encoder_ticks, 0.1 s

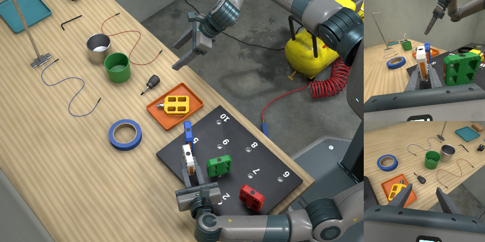R joints -15 78 31 136 55 -96 -113, 473 -568 142, 51 -35 -79, -57 -82 -1, 82. L joints 57 -9 -32 47 -85 84 -77, 649 -236 72, -34 -90 -26, -93 36 0, 25. Torso joints 601. Camera 1017 392 1501, -26 -46 -85, -84 55 -4
1875,2930,2400,3594,2677,952,767,82,2694,1946,1686,2585,1086,3007,1168,25,601

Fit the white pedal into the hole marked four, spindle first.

1875,2930,2400,3594,2677,952,767,82,2690,1946,1685,2577,1086,3006,1157,10,601
